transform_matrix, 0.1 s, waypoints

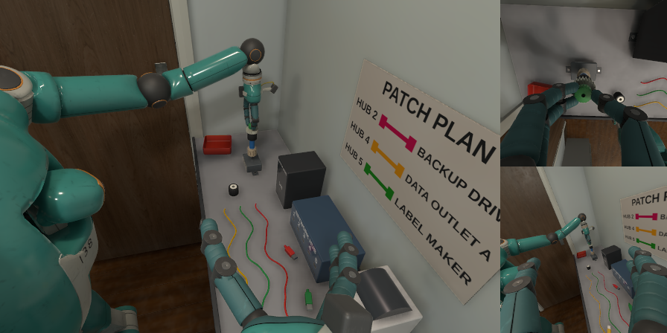R 404 -260 1166, 32 94 -7, 91 -33 -25, 126, tips 0 -75 146, 12 74 147, -12 74 147. L 619 355 941, 1 0 -100, -16 -99 0, 16, tips 0 18 145, 12 -15 146, -12 -14 146. Base. Camera 310 -419 1411, 29 73 -62, 93 -36 0
right matrix: 0.256 0.912 0.322 0.404 -0.014 -0.329 0.944 -0.260 0.967 -0.246 -0.071 1.166; gripper: 0.126; thumb: 0.000 -0.075 0.146; index: 0.012 0.074 0.147; middle: -0.012 0.074 0.147
left matrix: 0.987 -0.161 0.008 0.619 -0.161 -0.987 0.002 0.355 0.007 -0.003 -1.000 0.941; gripper: 0.016; thumb: 0.000 0.018 0.145; index: 0.012 -0.015 0.146; middle: -0.012 -0.014 0.146
base: 0.000 0.000 0.000

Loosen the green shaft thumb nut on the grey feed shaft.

right matrix: 0.259 0.910 0.323 0.404 -0.017 -0.330 0.944 -0.260 0.966 -0.251 -0.070 1.166
left matrix: 0.870 0.493 0.008 0.620 0.493 -0.870 0.003 0.356 0.008 0.001 -1.000 0.943; gripper: 0.002; thumb: 0.000 -0.001 0.137; index: 0.012 -0.001 0.140; middle: -0.012 0.001 0.139
